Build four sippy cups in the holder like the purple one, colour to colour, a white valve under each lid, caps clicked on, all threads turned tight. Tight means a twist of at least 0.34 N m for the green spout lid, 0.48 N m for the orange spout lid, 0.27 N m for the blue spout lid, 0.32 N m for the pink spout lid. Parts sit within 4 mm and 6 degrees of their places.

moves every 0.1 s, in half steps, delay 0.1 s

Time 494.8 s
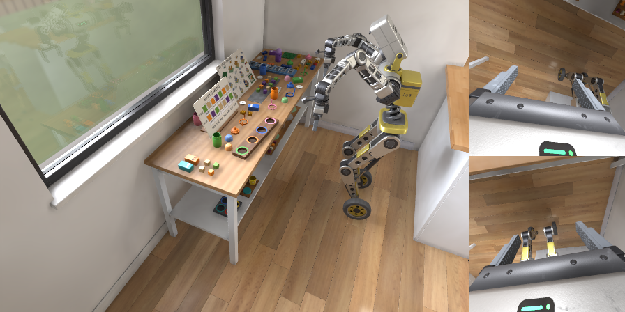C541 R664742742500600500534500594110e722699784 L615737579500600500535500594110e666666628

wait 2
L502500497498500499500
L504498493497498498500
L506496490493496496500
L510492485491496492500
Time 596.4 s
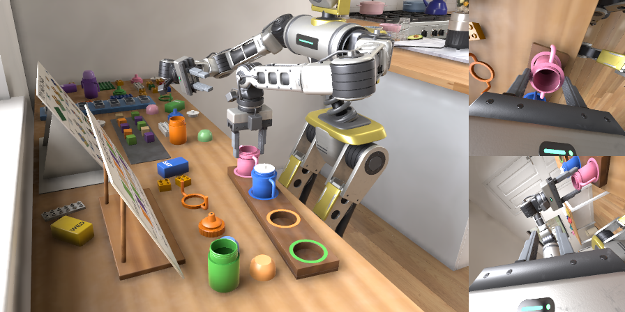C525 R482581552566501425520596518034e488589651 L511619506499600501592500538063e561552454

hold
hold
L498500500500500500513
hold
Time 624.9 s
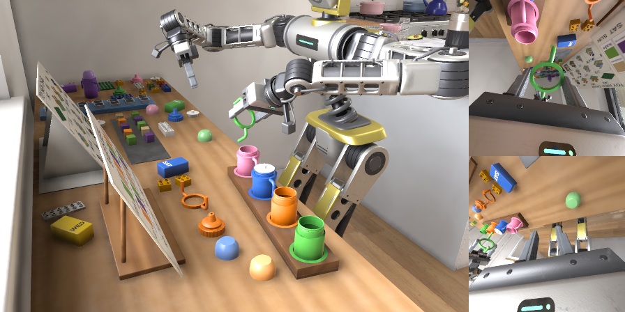C525 R469591574527592470489534594034e479564653 L509589490450566556414471458063e609550449

R495508505521500517500 L542516393470502476500
R496504503509500509500 L540520394470502476500
L542522391473500477500
R500502500500498500500 L542524391473500477500
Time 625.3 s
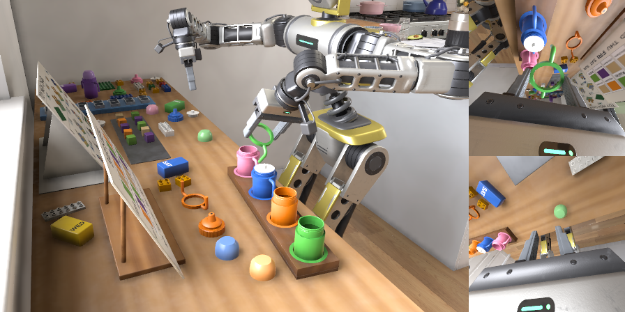C525 R468592575516597482486520597034e478562650 L518593466464584541409479464063e610550450

L542526393470502476500
L542528393470502476500
L542528393472502475500e484490498
L542526393473502477500e481488496
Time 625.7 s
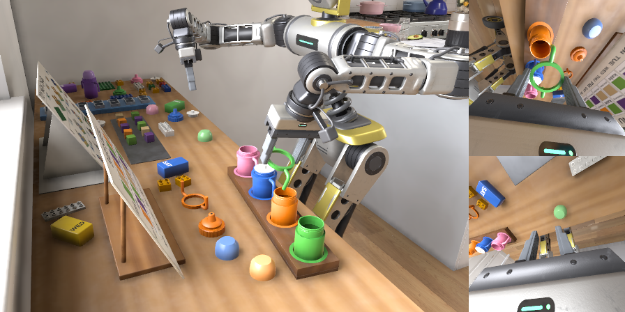C525 R467593575516597483485520597034e478562650 L527597446478594525406487467063e609550449

L542526393471502478500
L540538404475500479500
L530550419479500483500
L518550451487502490500
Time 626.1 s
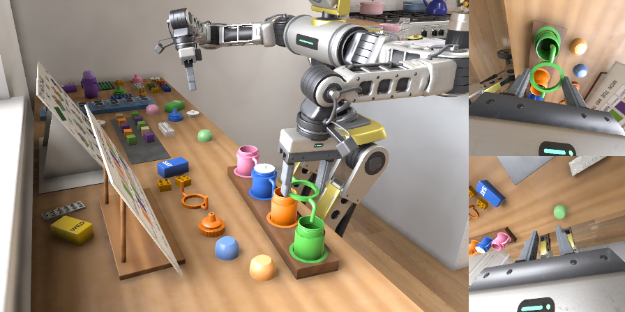C525 R468593575516597483485520597034e478562650 L536604424494600507405496470063e606548449

L506542481493502495500
L501526496
hold
hold
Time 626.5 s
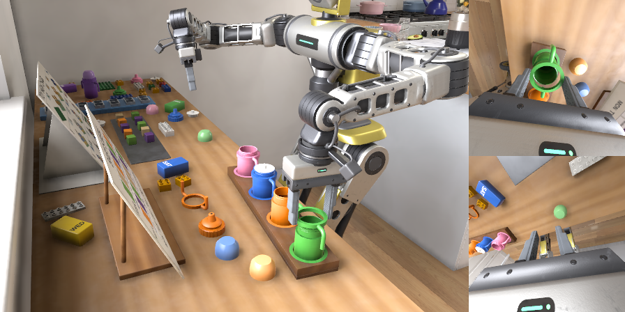C525 R468593575516597483485520597034e478562650 L539613417500600500404500470063e603549448

hold
hold
L500500500500498500500
L500500500500496500500
L500502500500494500500
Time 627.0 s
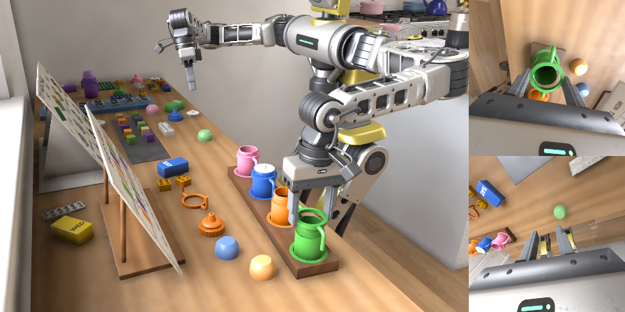C525 R468593575516597483485520597034e478562650 L539613417499600500405500470063e603549448

L500502502500494500500
L502502502500496500500
L502502502500496500500
L500502502500494500500
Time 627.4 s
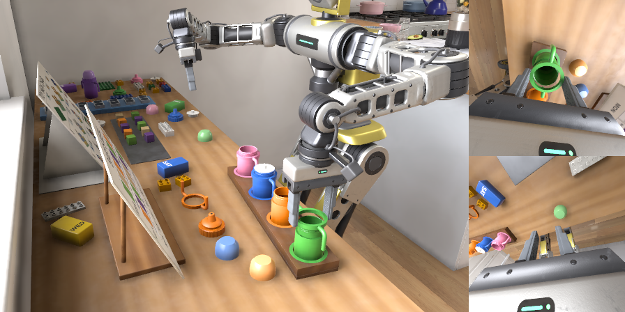C525 R468593575516597483485520597034e478562650 L539614417499600500406500466063e604549448

L500502502500494500500
L502504500500496500500
L502508500500496500500
L500510500
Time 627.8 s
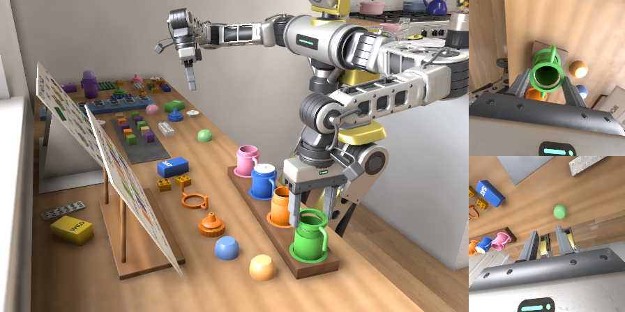C525 R468593575516597483485520597034e478562650 L539614418499600500407500463063e604550448

L500510500
L500510500
L500510500
L500510500
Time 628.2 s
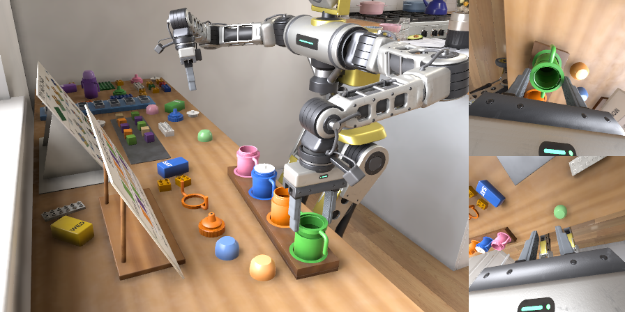C525 R468593575516597483485520597034e478562650 L539617418499600500408500462063e604550448

L500510500
L500510500
L500510500
L500508500
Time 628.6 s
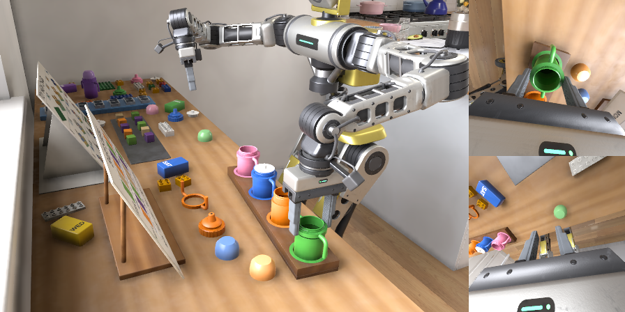C525 R468593575516597483485520597034e478562650 L539619418499600500408500462063e603550448

hold
hold
L500500500500500500513
hold
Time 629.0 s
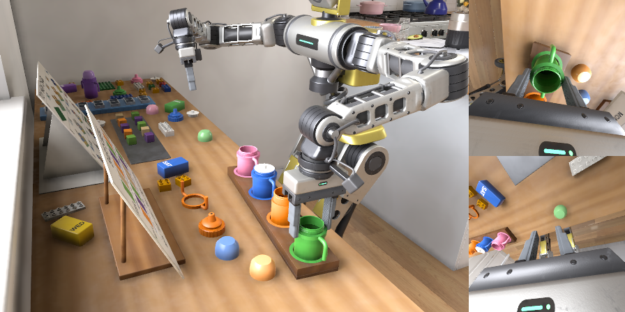C525 R468593575516597483485520597034e478562650 L539620418499600500408500462063e603551448

hold
hold
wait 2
R501502478497492504500 L500482500
R500504454493482511500 L500464500
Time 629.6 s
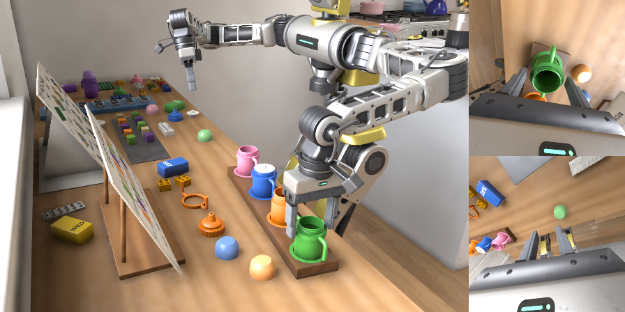C525 R467593574515597482484520597034e478562650 L539619418500600500408500462076e603551448

R499508430490472517500 L500450500
R500512413487464522500 L500444500
R499516405485460524500 L500454500
R499518401485458524500 L500468500
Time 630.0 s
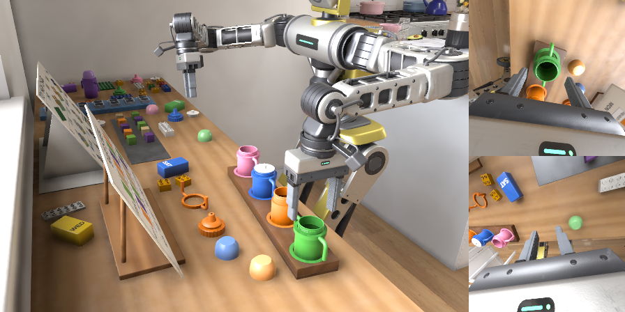C525 R467595555505597476455524586034e474564636 L539607418499600500408499462076e605549449

R501520401485458522500 L500484500
R501522403483458522500
R501526403483460524500e500510443
R499528403483460524500e503508445
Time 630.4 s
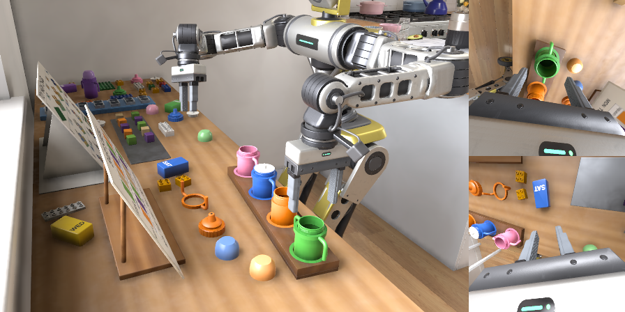C525 R468600536499594466430523567034e473567625 L539605418499600500408500462076e605549449

R499530405485460524500 L500500500
R502534407485460524500
R502536407485462522500
R502538409485462522500
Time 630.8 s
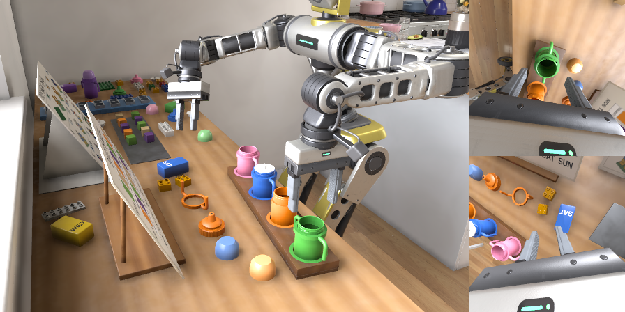C525 R468607515495589455409515540034e475569612 L539605418499600500408500462076e605549449

R502538413485464522500
R501536421486468518500
R500528439490476513500
R501520460493484511500
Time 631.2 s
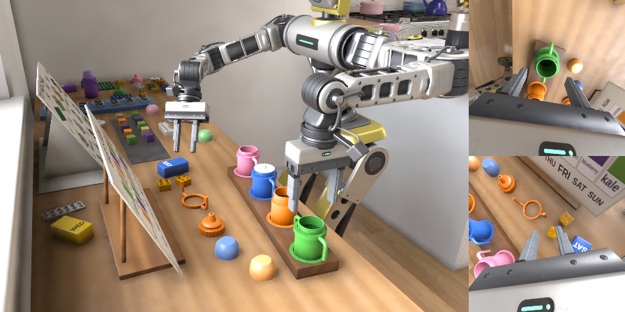C525 R469615497495584445401503514034e479574599 L539605418499600500408500462076e605549449

R500512482
R499504496498498500500
hold
hold
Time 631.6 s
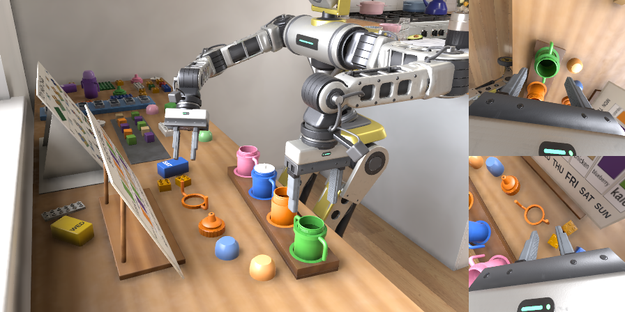C525 R469617493496582443400500508034e481576596 L539605418499600500408500462076e605549449

hold
R498516488
R497536476500500502500
R497550466
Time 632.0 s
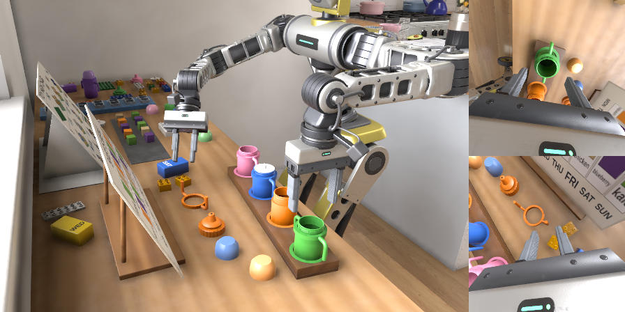C525 R468619491495582443400500509034e482576595 L539605418499600500408500462076e605549449

R497552464
R498542472
R499530480
R499514490
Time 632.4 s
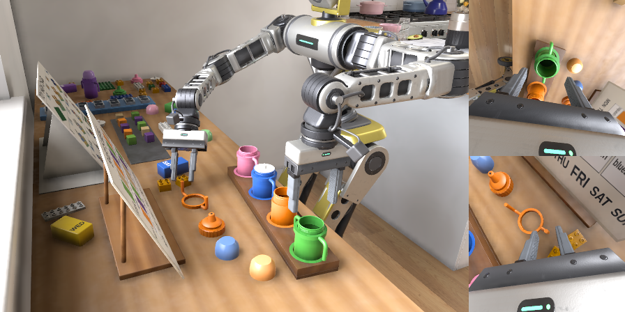C525 R468630484495582443400500508034e489580585 L539605418499600500408500462076e605549449

hold
hold
R500500500500500500466
hold
hold
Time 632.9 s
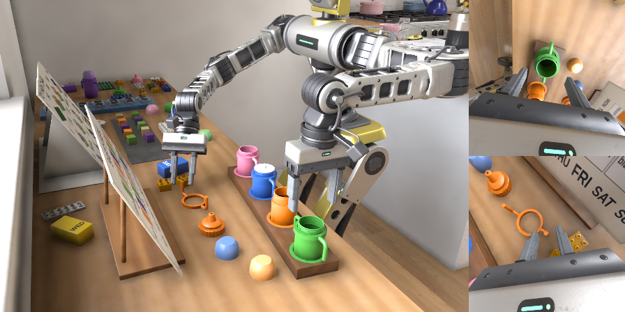C525 R468630484495582443400500508014e489580584 L539605418499600500408500462076e605549449

hold
hold
hold
R500476500 L487496522501506510508
R500450502e483472508 L472490546503514520500
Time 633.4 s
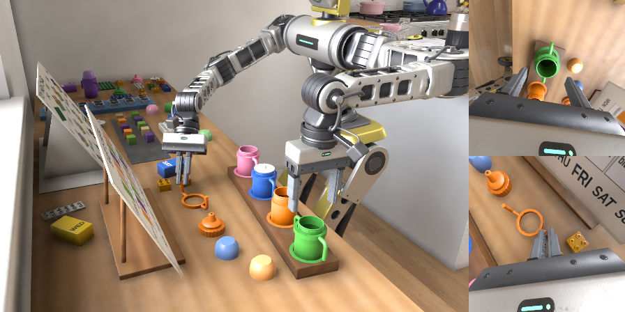C525 R468630484495582443400500508006e489580584 L539605418499600500407499462077e605549449

R502426512 L463486570504520530500
R503416524499502496500 L453484587505524540500
R508422543498510484500 L448482596506528544500
R514436561496518470500 L447480598506530544500
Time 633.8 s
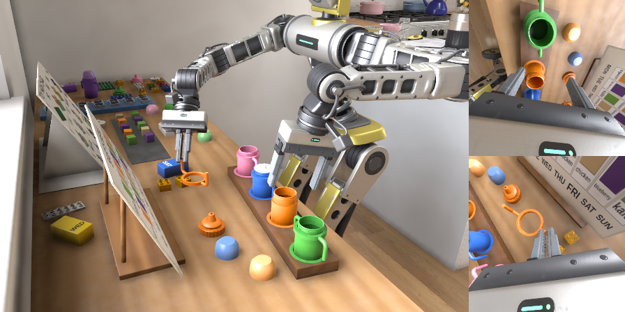C525 R469613487496582443401502510006e484573589 L530602435474596505406476477084e612551450

R517456564493524461500 L445482600506530544500
R518470560492528455500 L447482600508528543500
R520476558493530450500 L449482598508528545500
R520478556493530450500e491520568 L449482600506530546500
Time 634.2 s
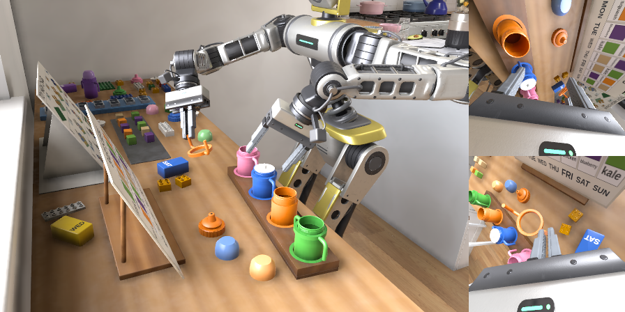C525 R472604501508578438410532528006e478575603 L518598457447582518416446495084e619553452

R518480558494530452500 L449482602506530546500
R518480558492530453500 L449482602506530546500
R518480556491530451500 L451484601506530546500
R517482554494528452500 L453486599508530543500e460494485
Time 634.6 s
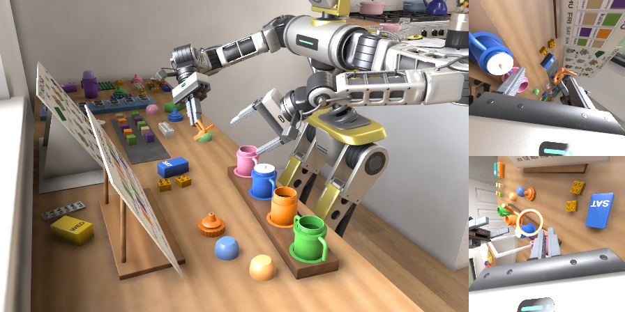C525 R476599514520569430436563544006e477580619 L507594479428559536440421509084e618554452

R515486548494526458500 L459488588507528539500e451492484
R512488543493522463500 L466490577505522536500
R511490539493520467500 L469492569504520532500
R508490531496518472500 L474494560501518526500
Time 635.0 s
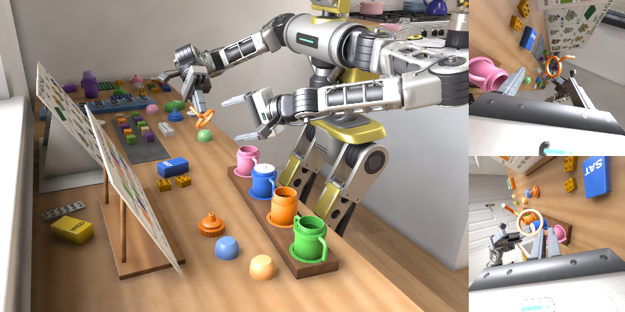C525 R480596526526556422472582550006e481586636 L497591500423533555470406515084e606554449

R506492527497514476500 L478494549501514522500
R507494525497514478500 L480492547503514522500
R508492527497516476500 L479492551503514524500
R509490537496520468500 L473494566504518530500
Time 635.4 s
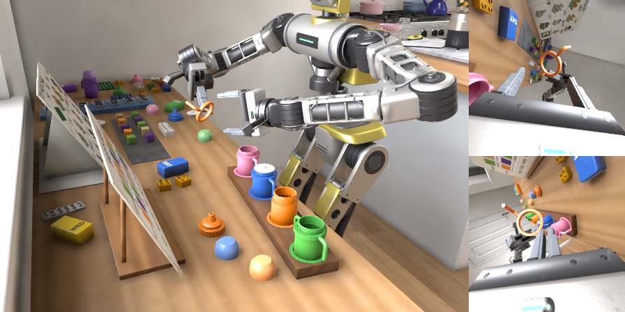C525 R481594531526551418490586550006e483587642 L493590510425521562486402515084e600560448

R511488549493524461500 L470492579505522534500e448604521
R511488553492526457500 L475494566504518530500e455592526
R511488551492526457500 L482496547503514520500e467566525
R510490541493522467500 L489496526502508512500e482536517
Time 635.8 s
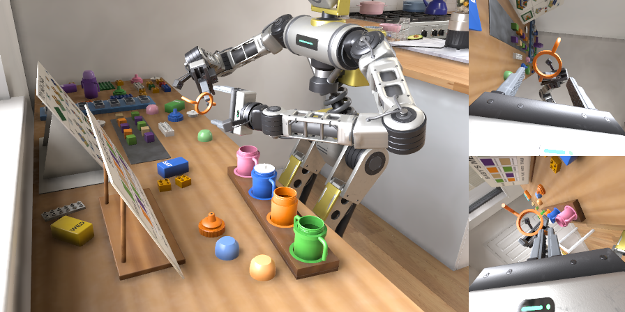C525 R483591542524539411526586544006e490589655 L487588524431502573510401513084e590579452

R506494527497516476500
R504496514498508486500
hold
hold
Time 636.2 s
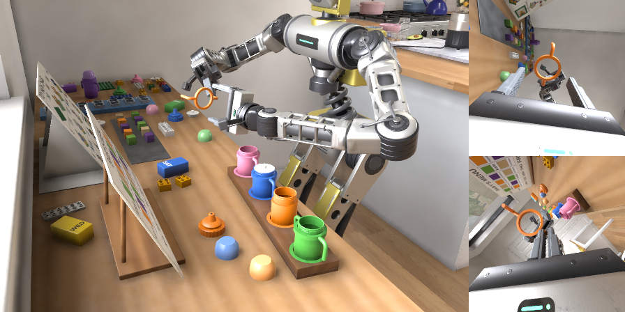C525 R485590547520533408543582539006e495587665 L486588526433500574513402512084e588584454

hold
L487500512500496502500
L475498524499494506500e476524513
L473498528499494506500e472528516
L475500526e472520514
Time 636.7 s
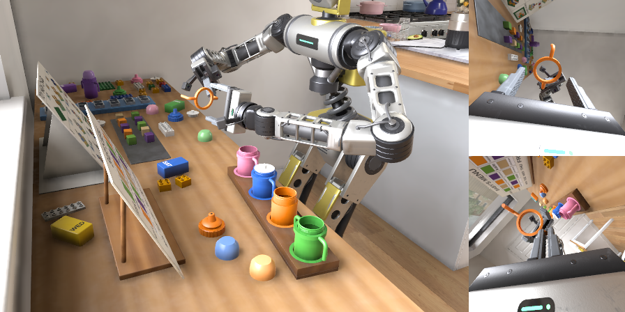C525 R485590547520533408543582539006e495588665 L483588530431498572516402513084e584588457

L479498523e473512512
L482498519
L489500512
hold
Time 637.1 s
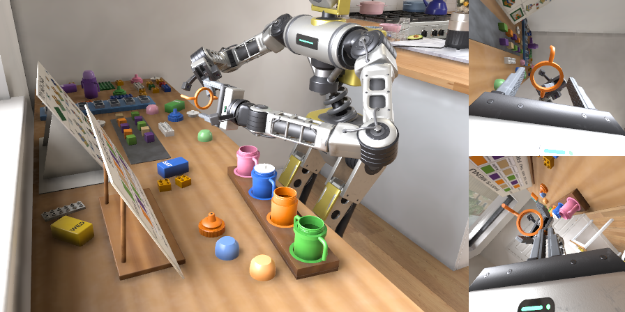C525 R485590547520533408543582539006e495587665 L479587534431498572516402513084e579590458

hold
L500500498500500500460
L500500500500500500460
L500500500500500500460
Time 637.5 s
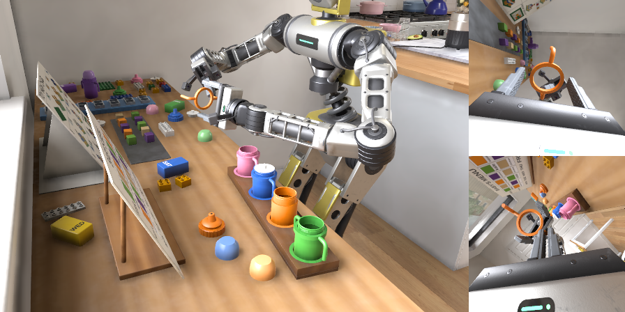C525 R485590547520533408543582539006e495587665 L478588534430498572516402513063e579590458

L500500500500500500490
R500500500500500500527 L500500500500500500490
L500500500500500500490
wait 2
R498500500
hold
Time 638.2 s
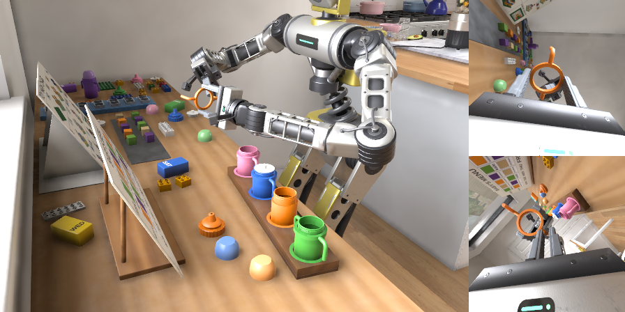C525 R485590547520533408543582539027e495587665 L478588534430498572516402513063e579590458

R500500500
hold
hold
R495492523 L513500488
R489484550502500502540 L523502477
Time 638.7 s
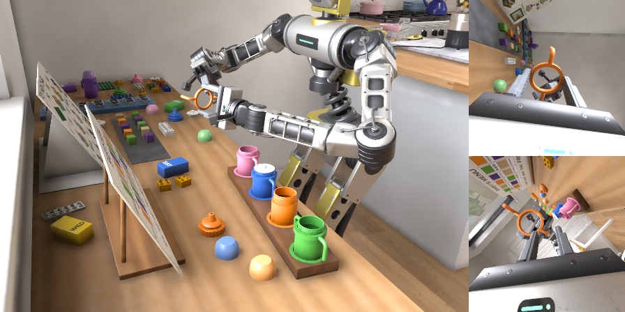C525 R484590549520533408543582539033e496587666 L479588533430498572516402513063e580589458

R478490574513498504540 L525502476e538510499
R466500589525498507532 L520500481
R455510597536498509500 L511500488
R449520600544498510500 L503500496
